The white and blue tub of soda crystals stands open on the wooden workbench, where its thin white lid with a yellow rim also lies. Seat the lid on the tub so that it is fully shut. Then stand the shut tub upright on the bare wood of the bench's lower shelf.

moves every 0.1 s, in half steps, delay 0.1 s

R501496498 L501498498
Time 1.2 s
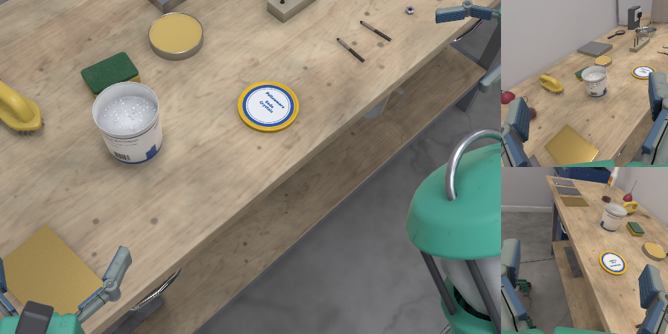C560 R575665396409529470467497595116e689689376 L449649309496518598600500504116e442646172

R491504500501502498500
R477514503501504494500
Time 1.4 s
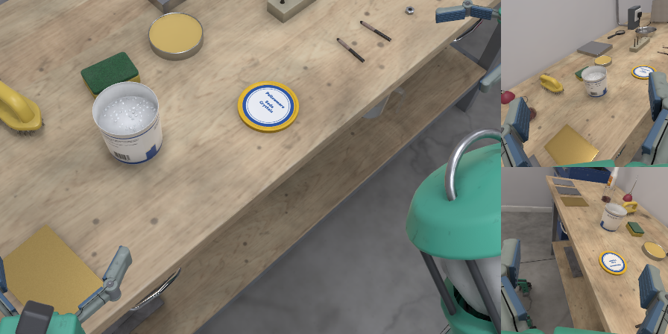C560 R575665396409529470468497595116e689689376 L449649309496518598600500504116e442645172

R458530509501508487500 L500496496
R441544515501514482500
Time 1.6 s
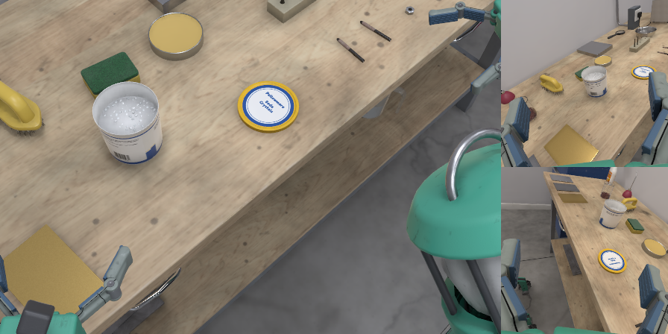C560 R570669397410534472470499595116e689685379 L449649309496518598600500504116e442645172

R428552517502518480500
R423556519501518478500
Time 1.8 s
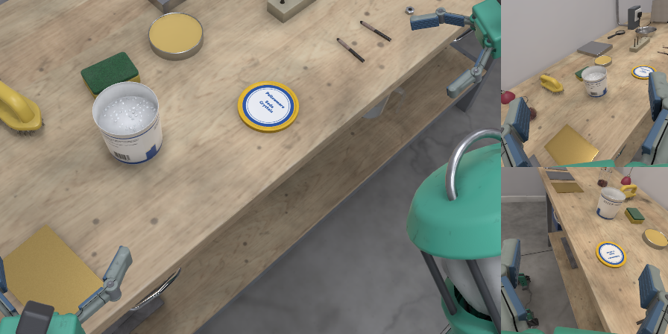C560 R563675399411540478476500597116e686679383 L449649309496518598600500504116e442645172

R423558519501518478500
R424558521501518478500 L499498497
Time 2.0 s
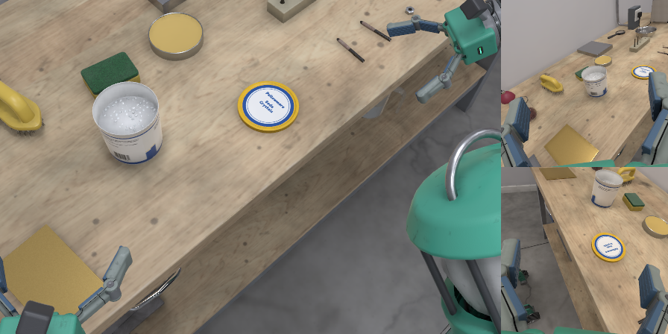C560 R554681402414548483482502598116e681671389 L449649309496518598600500504116e442645172

R437548518502516480500
R455532511503512486500
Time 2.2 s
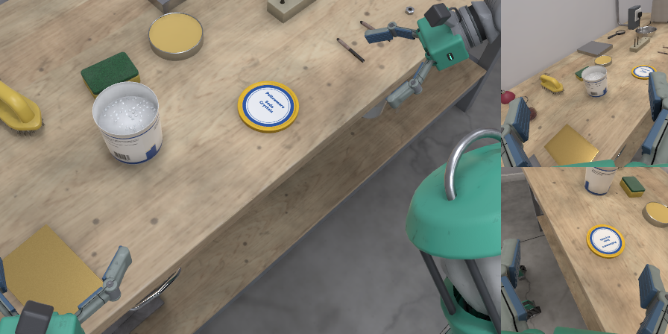C560 R547687404417554488488503599116e675664395 L449649309496518598600500504116e442645172

R469520506503510490500
R475518504502508492500
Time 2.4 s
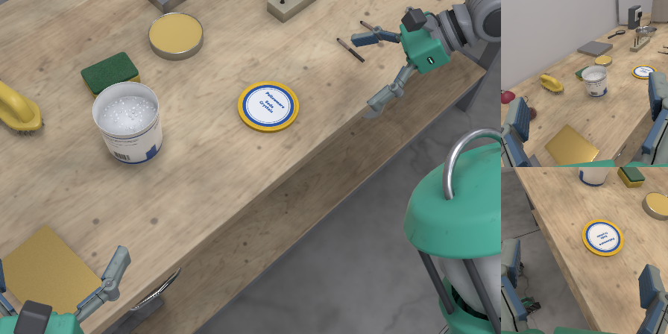C560 R543690405419557491491503600116e671660397 L449649309496518598600500504116e442646172

R472518505499506493500e461456520
R469518503499506493500e453418515
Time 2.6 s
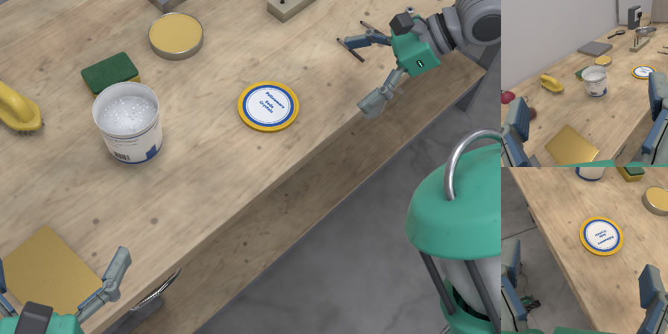C560 R540692405420560493493503600116e668656399 L449649309496518598600500504116e442645172

R469520506500508491500e438374504
R474520510501508489500e427368496
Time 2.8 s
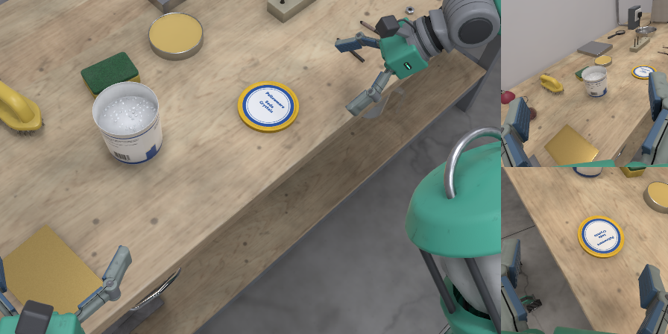C560 R537695406422562494495503600116e661643400 L449649309496518598600500504116e442646172

R473520512501508489500e419386493
R471524511501508489500e412406494
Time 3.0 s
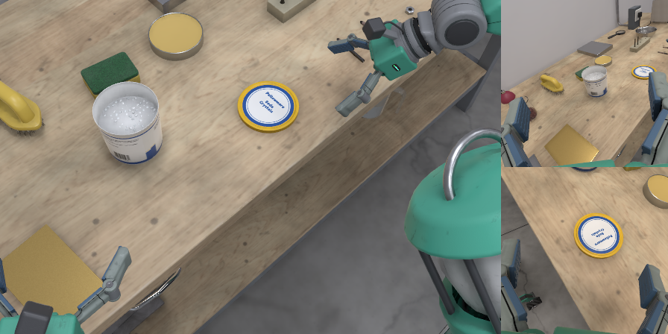C560 R534697408424565497498503600116e653631399 L449649309496518598600500504116e442646172

R462530511502510488500e389408490
R446542515502514485500e350408485
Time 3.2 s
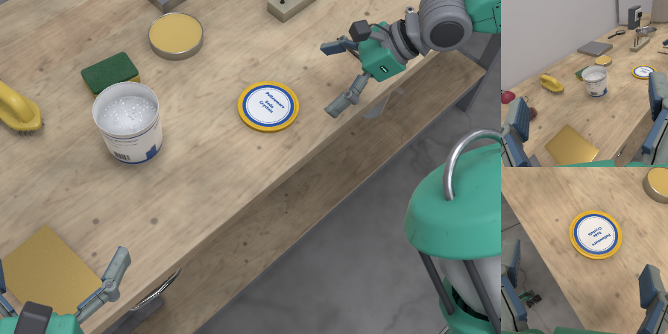C560 R530700409427569500502503600116e642622398 L449649309496518598600500504116e442646172

R431550516502516480500
R428554517503516479500
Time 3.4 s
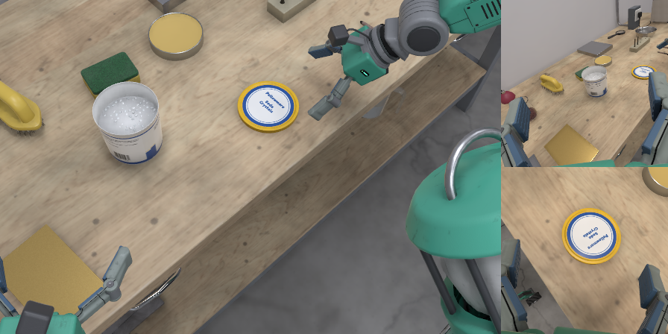C560 R522706411432573504508502600116e624613396 L449649309496518598600500504116e442645172

R437548515502514480500
R453534510502512485500
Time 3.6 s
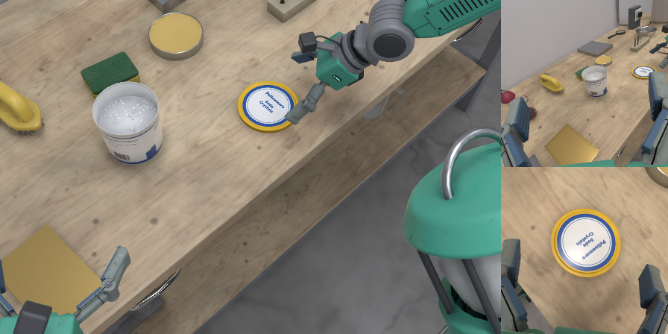C560 R515712413438578508513501599116e608610394 L449649309496518598600499504116e442645172

R474520506500508491500
R492508502
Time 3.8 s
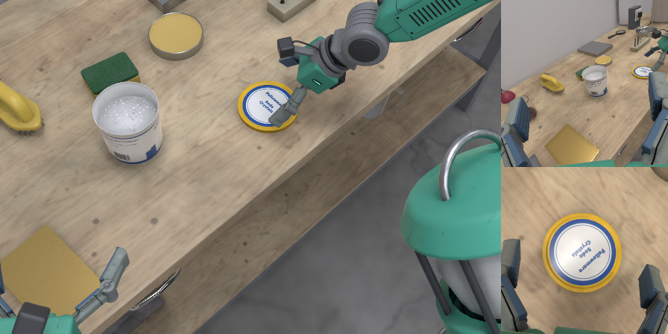C560 R511714414442581510517500599116e601610392 L448649309496518598600499504116e442646172

hold
hold
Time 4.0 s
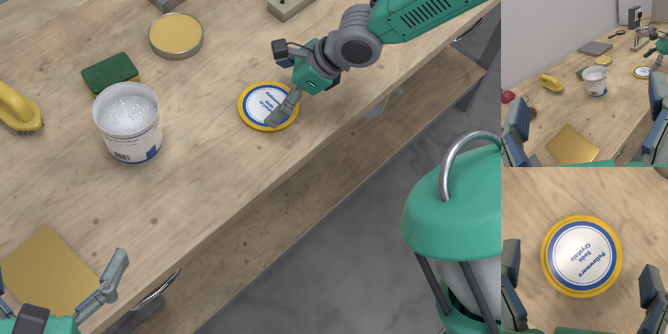C560 R511715414442581510517500599116e600610392 L449649309496517598600499504116e442646172

hold
hold
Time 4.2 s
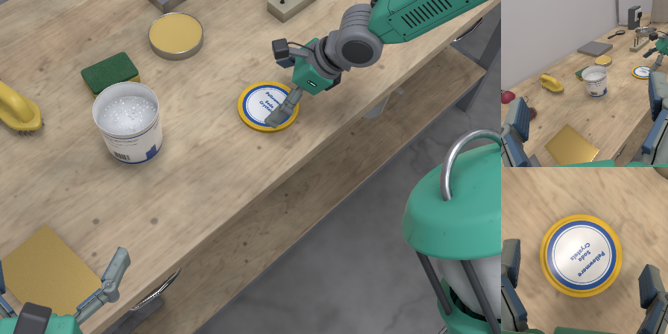C560 R511715414442581510517500599116e600610392 L449649309496518598600500504116e442645172

hold
R504494500
R505494498
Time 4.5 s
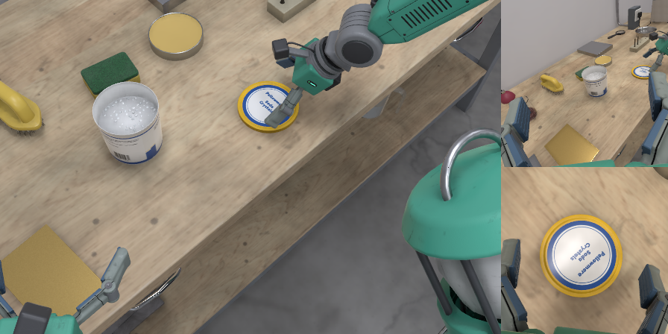C560 R511715414442581510517500599116e600610392 L449649309496518598600500504116e442646172

hold
R503498499
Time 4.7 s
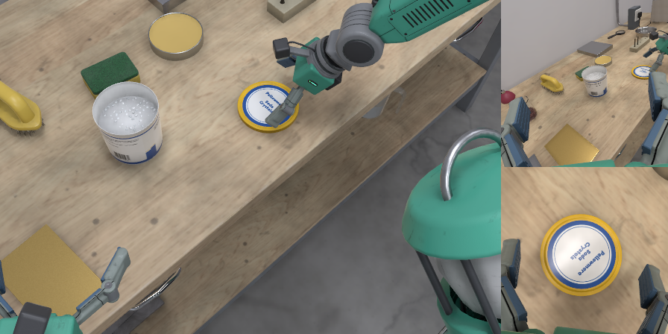C560 R511714414442581510517500599116e600610392 L449649309496517598600500504116e442646172

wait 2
R499512502
R494528503
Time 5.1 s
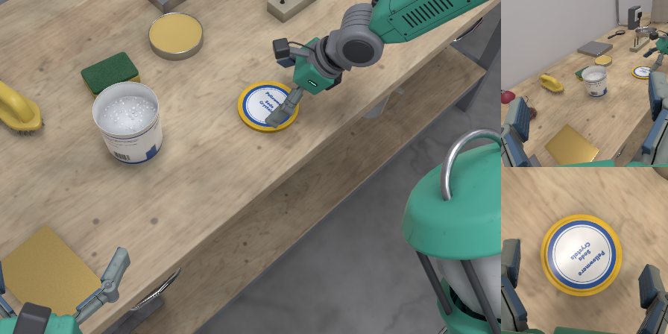C560 R511715414442581510517500599116e599610392 L449649309496517598600500504116e442646172

R491536504
R492532502
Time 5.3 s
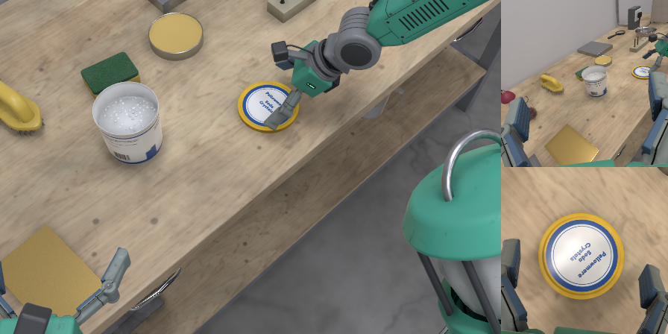C560 R510719414442581510517500599116e596613393 L449649309496517598600500504116e442646172

R495526502
R498520499
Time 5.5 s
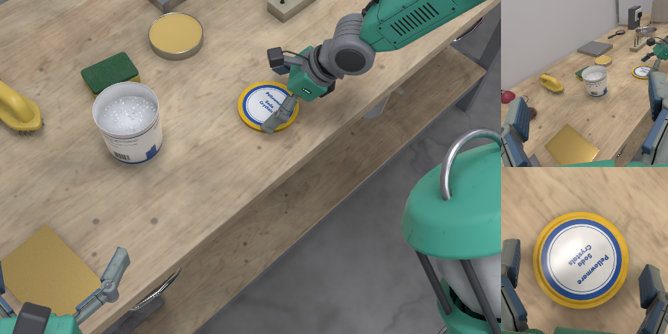C560 R509722415442581510517500599116e594615394 L449649309496518598600499504116e442646172

R500514500
hold
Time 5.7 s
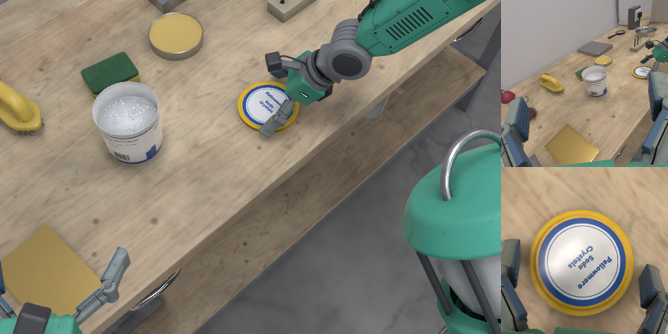C560 R509724415442581510517500599116e593615394 L449649309496518598600500504116e442646172

hold
R503496499500500500477
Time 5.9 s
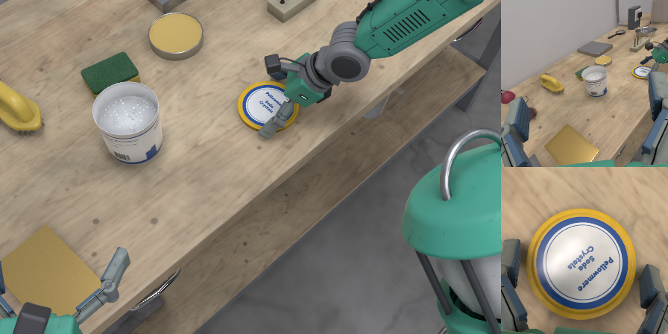C560 R508725415442581510517500599116e593616394 L449649309496517598600500504116e442646172

hold
hold
hold
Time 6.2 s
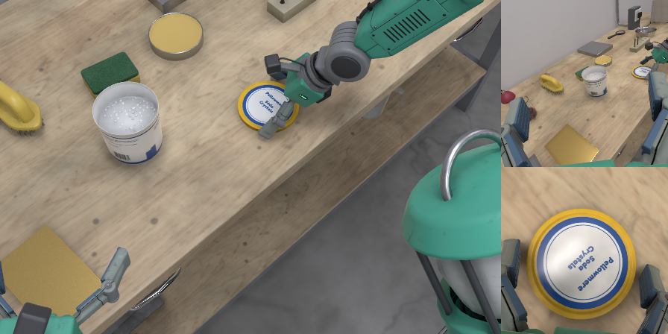C560 R508725415442581510517500599111e593616394 L449649309496517598600500504116e442646172

hold
hold
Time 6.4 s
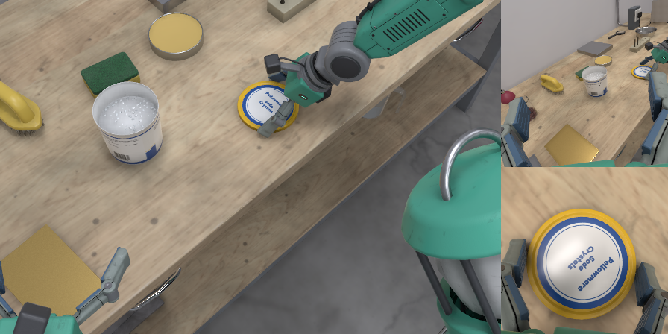C560 R508725415442581510517500599109e593616394 L449649309496517598600500504116e442646172

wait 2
R504476500
R501454498
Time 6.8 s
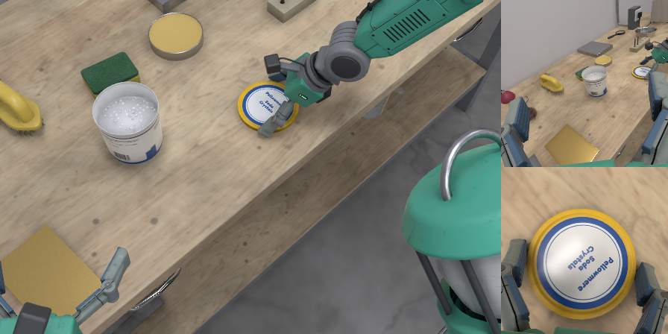C560 R508725415442581510517500599109e593616394 L449649309496517598600500504116e442646172

R482430492500498500500e510472483
R460420485500496500500e494470474
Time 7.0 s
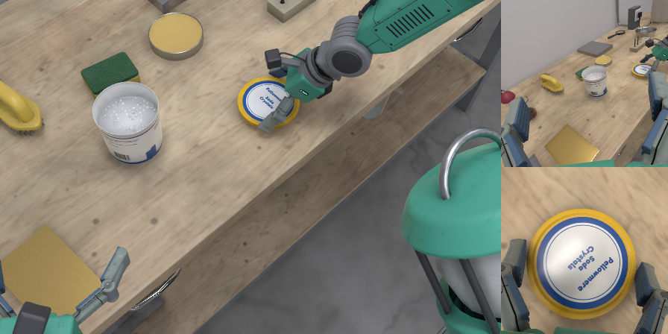C560 R508720415442581510517500599109e595613393 L449649309496518598600500504116e442646172

R439414477500492500500e479472468
R431420475500492500500e467478465
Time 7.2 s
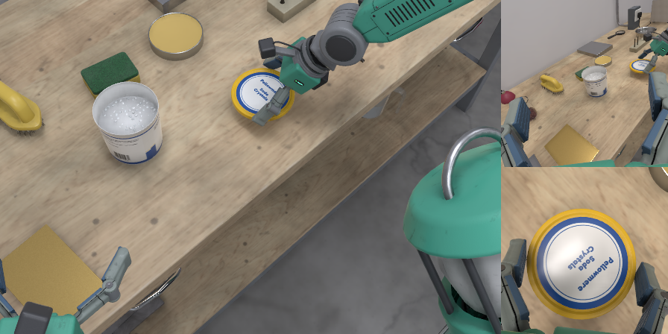C560 R502710413442581509515500599109e593608388 L449649309496517598600500504116e442646172

R427422475500492500500e459480463
R425424474499490502500e457488467
